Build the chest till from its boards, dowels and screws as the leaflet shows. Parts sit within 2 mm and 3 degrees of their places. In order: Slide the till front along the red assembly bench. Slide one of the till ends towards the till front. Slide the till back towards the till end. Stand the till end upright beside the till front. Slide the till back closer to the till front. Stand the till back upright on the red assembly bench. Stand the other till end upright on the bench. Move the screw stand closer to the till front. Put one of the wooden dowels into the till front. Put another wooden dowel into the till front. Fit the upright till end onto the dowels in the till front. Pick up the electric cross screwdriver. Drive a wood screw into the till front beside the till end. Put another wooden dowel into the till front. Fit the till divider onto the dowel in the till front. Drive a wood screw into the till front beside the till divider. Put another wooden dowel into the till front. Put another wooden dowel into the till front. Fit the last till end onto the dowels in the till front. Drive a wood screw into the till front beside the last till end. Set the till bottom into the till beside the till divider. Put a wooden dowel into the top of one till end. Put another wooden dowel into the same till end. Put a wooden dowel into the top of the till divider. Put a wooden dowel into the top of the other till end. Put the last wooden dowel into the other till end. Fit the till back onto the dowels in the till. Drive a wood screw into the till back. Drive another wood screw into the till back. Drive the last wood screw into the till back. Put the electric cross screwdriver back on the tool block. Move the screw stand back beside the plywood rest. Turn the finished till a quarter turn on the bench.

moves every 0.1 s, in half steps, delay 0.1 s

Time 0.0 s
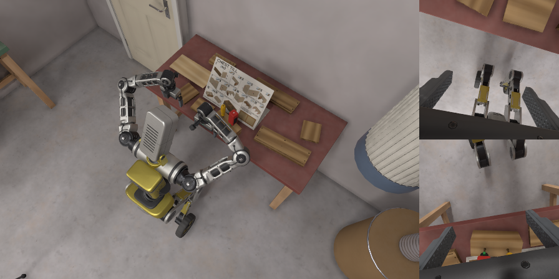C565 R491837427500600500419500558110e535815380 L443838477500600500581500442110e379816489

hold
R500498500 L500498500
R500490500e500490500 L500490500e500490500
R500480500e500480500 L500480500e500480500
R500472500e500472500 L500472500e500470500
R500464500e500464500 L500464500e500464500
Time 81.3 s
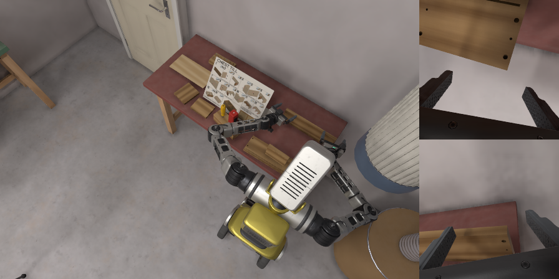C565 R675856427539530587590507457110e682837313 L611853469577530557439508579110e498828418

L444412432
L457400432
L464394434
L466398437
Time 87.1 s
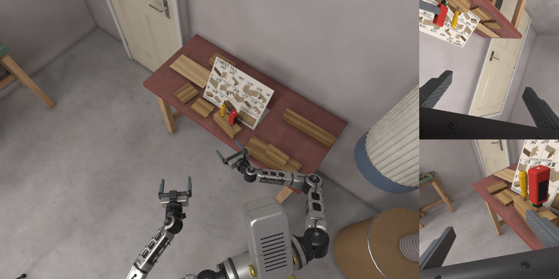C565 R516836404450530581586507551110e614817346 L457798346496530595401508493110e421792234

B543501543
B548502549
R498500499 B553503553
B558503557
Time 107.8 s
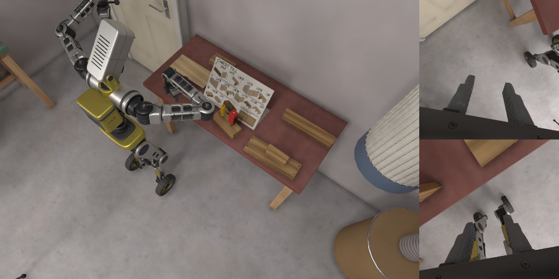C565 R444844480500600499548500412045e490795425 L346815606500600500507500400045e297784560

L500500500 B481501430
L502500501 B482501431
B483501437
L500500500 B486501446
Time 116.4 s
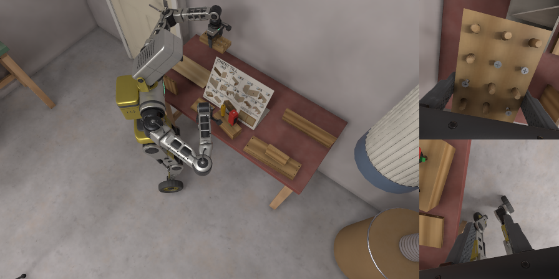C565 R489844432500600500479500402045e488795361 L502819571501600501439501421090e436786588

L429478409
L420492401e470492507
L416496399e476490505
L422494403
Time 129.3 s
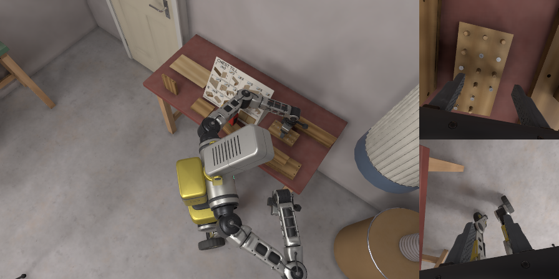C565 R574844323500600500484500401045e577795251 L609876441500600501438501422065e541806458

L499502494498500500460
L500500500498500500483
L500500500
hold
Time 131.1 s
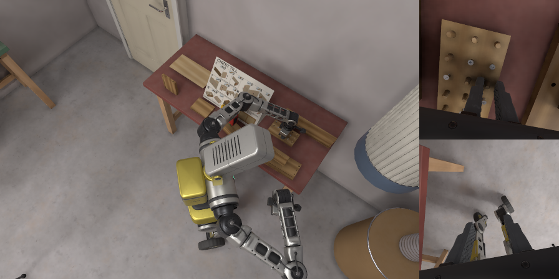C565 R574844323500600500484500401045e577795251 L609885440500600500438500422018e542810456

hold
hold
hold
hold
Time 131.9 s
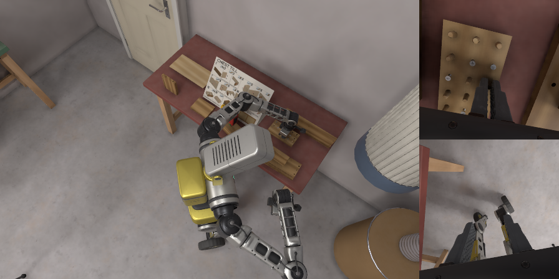C565 R574844323500600500484500401045e577795251 L609884440500600500438500422006e542810456

hold
hold
hold
hold
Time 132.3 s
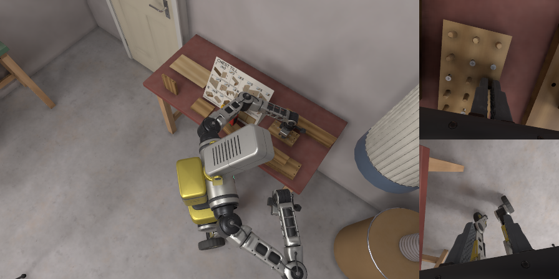C565 R574844323500600500484500401045e577795251 L609884440500600500438500422006e542810456

hold
hold
hold
hold
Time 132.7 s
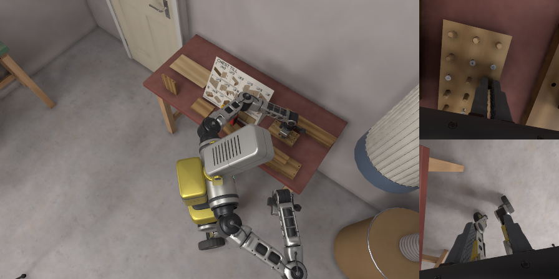C565 R574844323500600500484500401045e577795251 L609884440500600500438500422006e542810456

hold
hold
hold
hold
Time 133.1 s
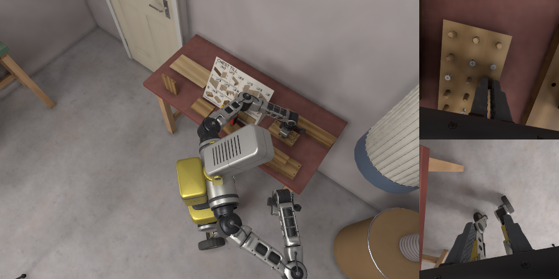C565 R574844323500600500484500401045e577795251 L609884440500600500438500422006e542810456

L498494498
L500482498
L502462498500498500500
L503444492
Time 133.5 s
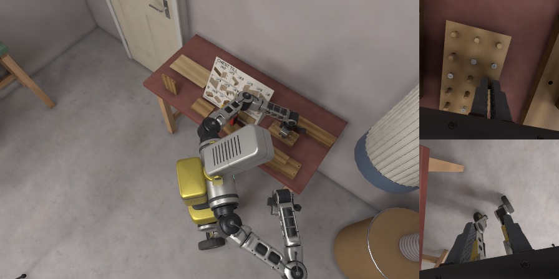C565 R574844323500600500484500401045e577795251 L609882440500600500438500422006e542809457

L504422476500494500500
L508408461500488500500e512460503
L511410443500484500500
L515426425500480502500
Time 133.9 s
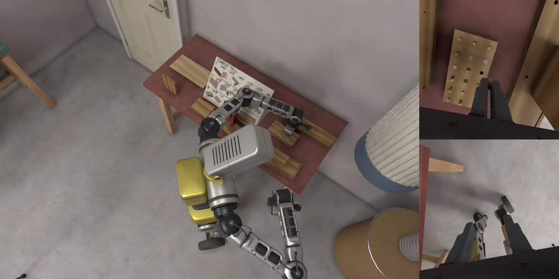C565 R574844323500600500484500401045e577795251 L610864434501600500443501418006e542802458

L517456405500474502500
L518482387500468500500
L519498379500466500500
L519506379500466500500e553502429
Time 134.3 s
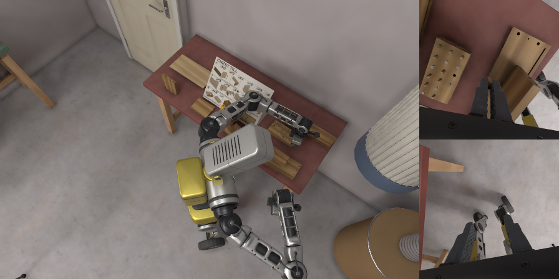C565 R574844323500600500484500401045e577795251 L614855411500600500462500408006e551800450

L518526389500470500500
L515548405500474500500
L511576425500478500500
L509586443498484498500
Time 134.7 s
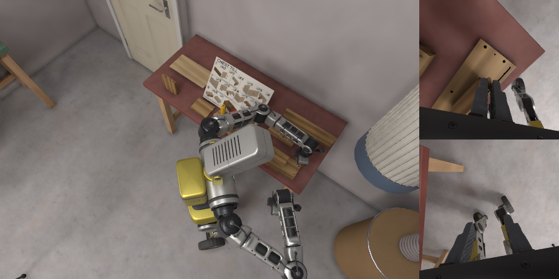C565 R574844323500600500484500401045e577795251 L618866386499600501485501401006e562805430

L505572462498490498500
L504548480500494498500
L501524492
L500510496
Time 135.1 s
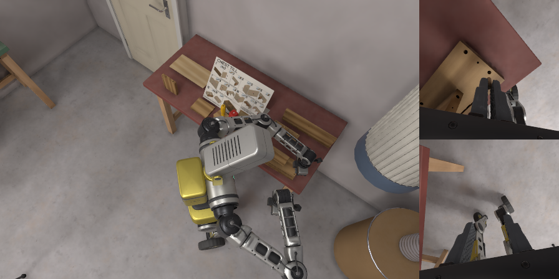C565 R574844323500600500484500401045e577795251 L619877380500600501491501400006e563811424

hold
hold
hold
L500506502
L500512502
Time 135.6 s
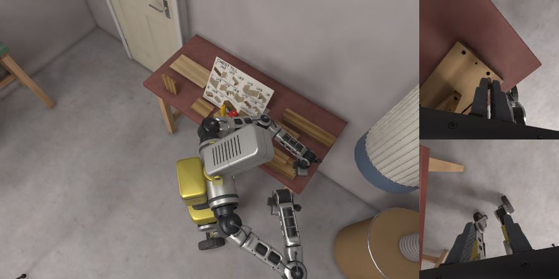C565 R574844323500600500484500401045e577795251 L619878380500600501490501400006e563811423

L500520502
L500526502
L500526500
L500522498
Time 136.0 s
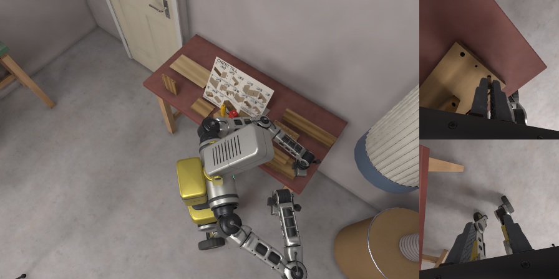C565 R574844323500600500484500401045e577795251 L619883381500600501491501400006e562813422

L500514500
L500508500
hold
hold
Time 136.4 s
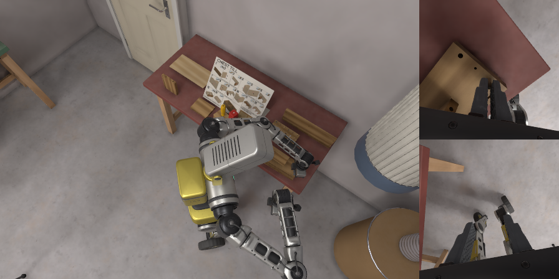C565 R574844323500600500484500401045e577795251 L619885381500600501490500400006e562815422

L502504500
hold
L502502500
L502500500500500500514
L502500500500500500510
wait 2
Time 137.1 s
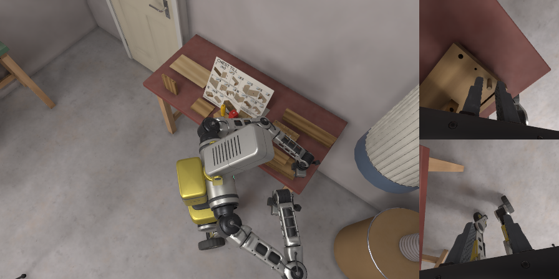C565 R574844323500600500484500401045e577795251 L619885381500600501490501400020e562815421

hold
hold
hold
L500492500
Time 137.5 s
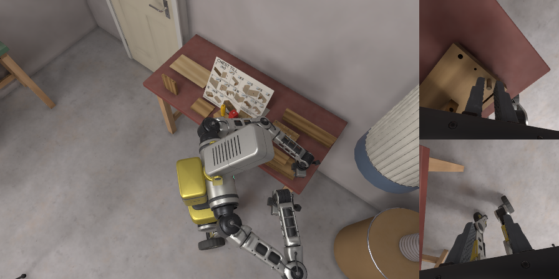C565 R574844323500600500484500401045e577795251 L619885381500600501490501400016e562815421

L498484500
L500480500
L500482500
L500490502
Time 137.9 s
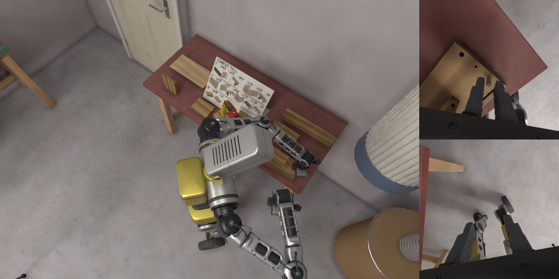C565 R574844323500600500484500401045e577795251 L619882380500600500490500400016e562814422

hold
hold
L500500500500500500484
hold
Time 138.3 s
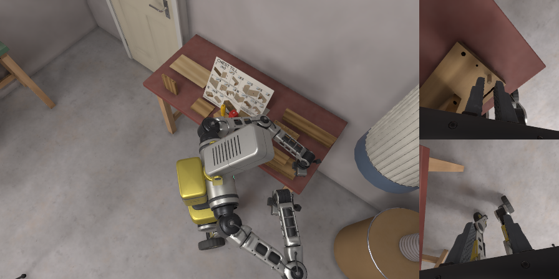C565 R574844323500600500484500401045e577795251 L619881381500600501490500400016e562813423

hold
hold
L500502500
L500506500e502494500
L500510500
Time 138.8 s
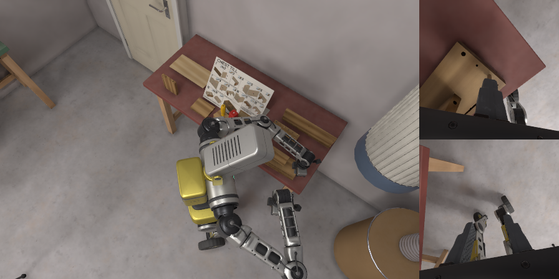C565 R574844323500600500484500401045e577795251 L619881381500600500490500400000e563813423

L500516498
L500522498
L500524500
L498530500
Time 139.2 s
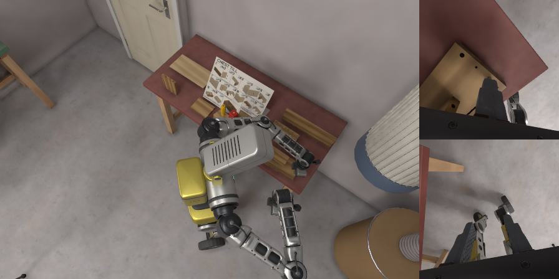C565 R574844323500600500484500401045e577795251 L619883381500600501490501400000e563813422

L498530500
L500530500
hold
hold
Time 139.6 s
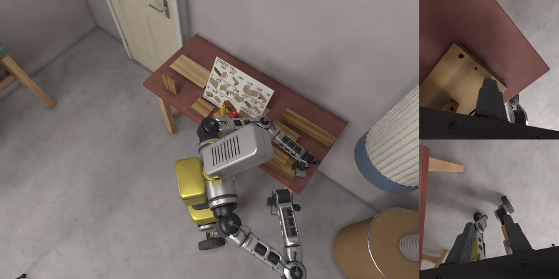C565 R573844323500600500484500401045e577795251 L619884381500600501490501400000e562814421

hold
L500522500
L500514500
L500498502
L497478506
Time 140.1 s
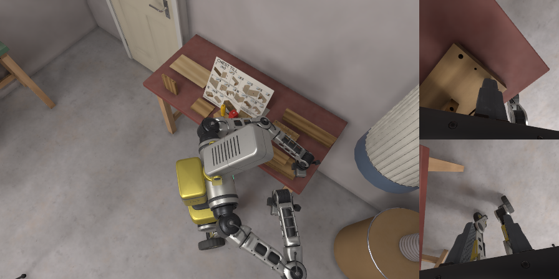C565 R574844323500600500484500401045e577795251 L619884381500600501490501400000e563814421

L497460528500498500500
L495458552500494500518
L494470582500492500500
L494484604500490500500
